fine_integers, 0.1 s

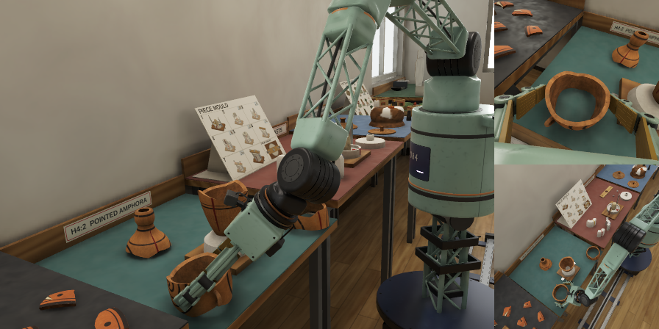R 921 493 772, 62 -32 -71, -45 -89 1, 154. Base. Camera 924 1305 1235, -14 -96 -26, -99 16 -5
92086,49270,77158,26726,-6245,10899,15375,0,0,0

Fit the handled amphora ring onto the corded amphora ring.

92161,49264,77018,26758,-6197,10906,11878,3,2,2
